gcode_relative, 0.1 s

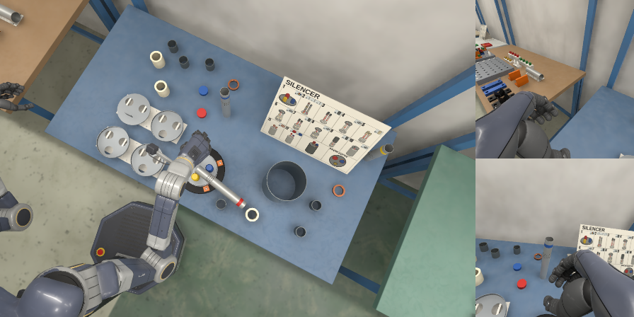R 533 -308 303, 32 33 -89, 83 -54 9, 21, tips 15 29 124, 21 65 125, 4 65 125, -12 65 121, -28 68 109. L 531 280 311, 46 -35 -82, -66 -75 -5, 55, tips 15 -12 124, 21 -82 125, 4 -83 125, -12 -83 122, -27 -85 109. Base. Camera 342 -513 1260, 18 4 -98, 25 -97 1

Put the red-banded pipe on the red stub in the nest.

T1 G91 G1 X2.3 Y-1.6 Z5.0 A2.1 B-0.8 C-3.2 S21.6
T2 G91 G1 X0.0 Y0.0 Z0.0 A0.0 B0.0 C0.0 S56.5
